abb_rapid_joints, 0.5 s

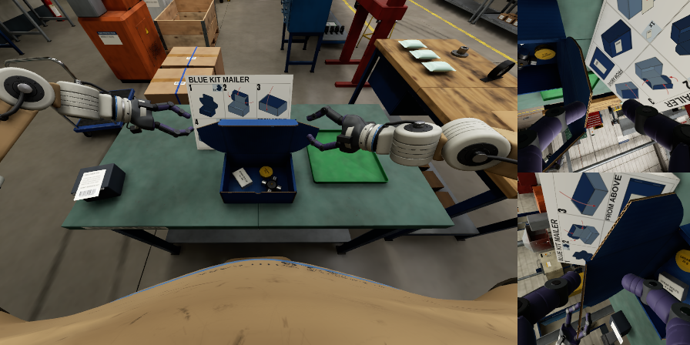R joints 68 65 -82 128 -17 -25 -84, 464 -171 265, 68 58 -44, -46 -12 -88, 38, tips 0 -30 146, 0 25 146. L joints 59 46 -43 84 -65 8 -54, 525 205 249, 37 -73 -57, 93 28 25, 33, tips 0 25 146, 0 -24 147. Torso joints 637. Base. Head -2 56. Camera 86 -3 614, 55 -2 -83, -4 -100 0
T_ROB_R: MoveAbsJ [67.5,64.8,-82.4,127.7,-17.1,-25.4,-83.8], vmax, fine, tool0;
T_ROB_R: g_MoveTo 38.1;
T_ROB_R: Set_thumb [0.0,-29.7,145.8];
T_ROB_R: Set_index [0.0,25.0,146.4];
T_ROB_L: MoveAbsJ [59.2,46.0,-43.3,83.5,-64.8,8.3,-53.9], vmax, fine, tool0;
T_ROB_L: g_MoveTo 33.2;
T_ROB_L: Set_thumb [0.0,25.3,145.7];
T_ROB_L: Set_index [0.0,-24.5,146.6];
Set_torso [637.4];
Set_base [0.0,0.0,0.0];
Set_head [-2.2,56.4];

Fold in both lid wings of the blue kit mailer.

T_ROB_R: MoveAbsJ [75.1,63.6,-77.8,107.2,-35.9,2.1,-49.2], vmax, fine, tool0;
T_ROB_R: g_MoveTo 34.4;
T_ROB_R: Set_thumb [0.0,-26.2,146.1];
T_ROB_R: Set_index [0.0,25.0,146.5];
T_ROB_L: MoveAbsJ [59.1,46.0,-43.3,83.7,-64.8,8.3,-53.9], vmax, fine, tool0;
T_ROB_L: g_MoveTo 33.7;
T_ROB_L: Set_thumb [0.0,25.6,145.8];
T_ROB_L: Set_index [0.0,-24.7,146.6];
Set_base [0.2,-0.2,0.0];
